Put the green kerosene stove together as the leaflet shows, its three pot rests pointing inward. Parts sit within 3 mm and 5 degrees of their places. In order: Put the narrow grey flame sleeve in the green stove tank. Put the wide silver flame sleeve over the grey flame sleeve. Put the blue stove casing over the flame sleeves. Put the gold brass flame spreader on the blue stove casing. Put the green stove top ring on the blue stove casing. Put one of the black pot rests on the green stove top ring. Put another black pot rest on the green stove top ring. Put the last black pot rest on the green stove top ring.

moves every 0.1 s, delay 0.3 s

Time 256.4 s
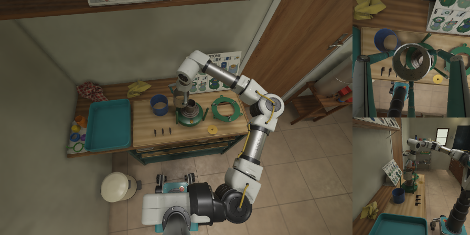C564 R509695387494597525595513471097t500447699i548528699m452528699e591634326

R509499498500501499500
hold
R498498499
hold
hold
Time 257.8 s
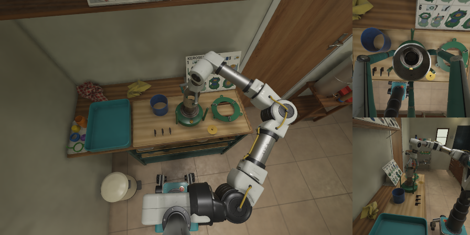C564 R520696387496597525594513467097t500447699i548528699m452528699e598637322

R499541498e505518500
R499535498e504515500
R499527499e503512500
R499519499
R499514498
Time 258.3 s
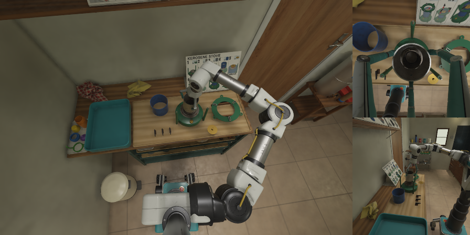C564 R520713386496597524594512467097t500447699i547528699m451528699e599643323

R499508498
hold
hold
hold
Rt500508500i491495500m510494500
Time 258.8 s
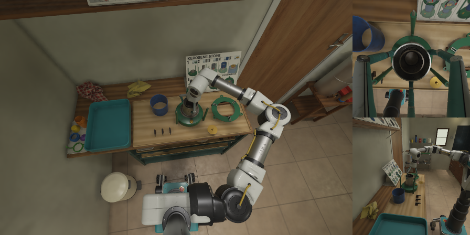C564 R520720386496597524594512467097t500447699i547528699m451528699e599646323

Rt500499500i500500501m500500501
Ri501500500m499500500
R499500499t500499500i501501500m499501500
Rt500498500i501501500m499501500
Rt500497500i502501500m498501500
Rt500491500i507504500m493504500
Ri506503500m495503500
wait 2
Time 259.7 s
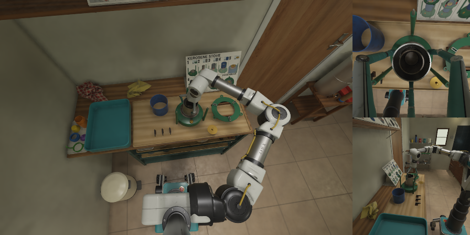C564 R520721386496597524594512467105t500442699i551529700m448530700e599646323

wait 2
R499490499
R499480499
R498466499501500501500
R496459499502499501500t500497501i502501500m498501500
R483456500506497503500t500493501i506503500m494503500
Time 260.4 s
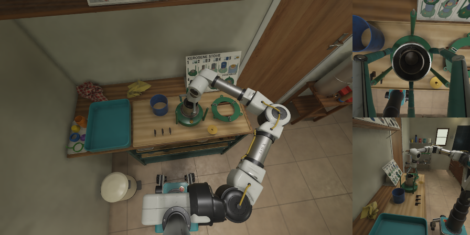C564 R520719386496597524594512467116t500435699i556532700m444532700e599645323

R469460502509494504500t500498500i502501500m498501500
R454469503513492506500t500495500i505503500m495503500
R446479504516491507500
R442490504517490507500t500491500i509505500m492505500e485499509
R441498505518490507500t500497500i503502500m497502500e484501510
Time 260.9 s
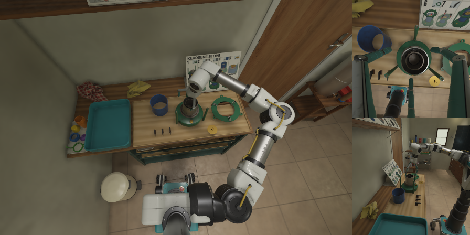C564 R513703388491594531594518472125t500431700i559534700m440534700e597639323

R441506505519490506500t500494500i506504500m494503500
R441511504519490506500t500493500i506504500m493504500
R444519503518491505500
R449524504516492505500
R458525503513494504500
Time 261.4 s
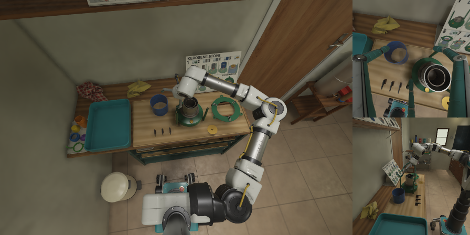C564 R488701392476582552594532493145t500421700i568540700m432539700e588640329

R468522502510496503500
R481514500506498502500
hold
hold
hold
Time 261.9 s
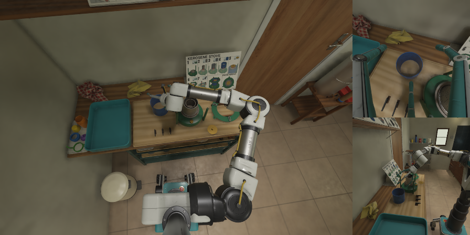C564 R470709395467569564593537508155t500416700i572542700m427542700e581646333

hold
hold
hold
R498503503496500497500
R496507508492500495500
R494511511487500492500
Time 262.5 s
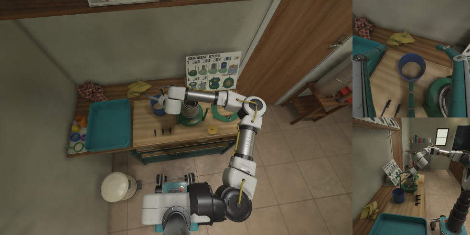C564 R468711395465567565592538510155t500416700i572542700m427542700e580648334

R493514511484500491500
R493515510482500490500
R493516509481500490500
R494516509481500490500
R494518507481500490500
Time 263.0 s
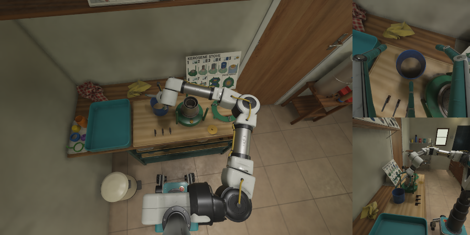C564 R466717398474582551596529503155t500416700i572542700m427542700e570648337

R495523506483500491500
R496529504486500493500
R498534502491500495500
R499536500t500502500i499499500m501499500
R499532499t500504500i497498500m503498500
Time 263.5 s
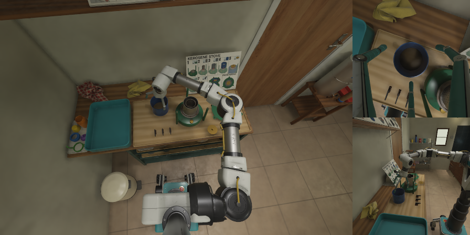C564 R465726400486595529599516498155t500416700i572542700m427542700e557651339

R500527499t500504500
R499516500t500503499i497498499m503499499
Rt500499500i501500500m499501500
R499500499t500505501i494497501m506497501
Rt500501500i499499500m502499500
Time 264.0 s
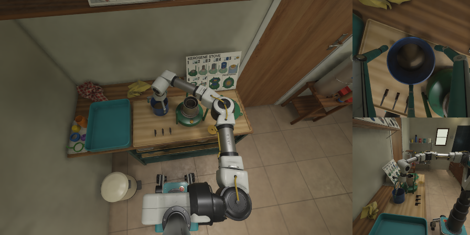C564 R466741400489597523599512497146t500421700i569540700m430540700e551659340

hold
Rt500500499i501500499m499500499
Rt500505500i497498500m503498500
Ri496498500m504498500
Rt500506500i496498500m504498500
Rt500505500i496498500m504498500
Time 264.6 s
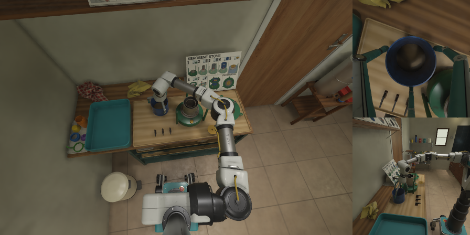C564 R466741400488597523599513497141t500423699i566538700m433539700e551660340

Rt500501500i496498500m504498500
Rt500499500i496498500m499500500
Rt500504500m503498500
Rt500511501i491495501m511493501
Rt500517501i484491501m519489501
Rt500517501i481488501m520488501
hold
Rm520487502
hold
